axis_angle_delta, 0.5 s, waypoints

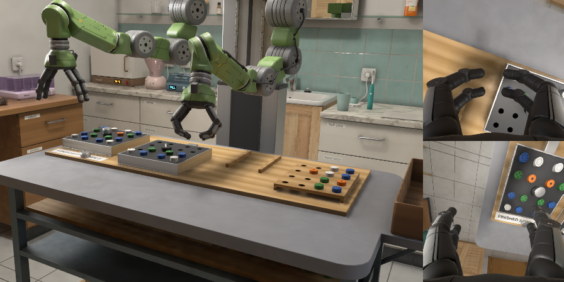R 582 -365 171, 0 0 -100, -26 97 0, 126, tips 18 -74 147, 18 74 147, -18 74 147, -18 -74 147. L 612 145 106, 36 12 -93, 32 -95 0, 28, tips 18 22 131, 18 -22 131, -18 -22 131, -18 22 131. Base. Camera 1613 719 390, -86 -45 -24, -47 88 3

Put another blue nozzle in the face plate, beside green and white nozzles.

right position: -0.1 0.0 0.0
left position: 0.1 19.4 0.0; rotation: 0.01 -0.01 1.00 13.5; gripper: 2.8; thumb: 0.0 0.0 0.0; index: 0.0 0.0 0.0; middle: 0.0 0.0 0.0; ring: 0.0 0.0 0.0
base: 0.0 0.0 0.0
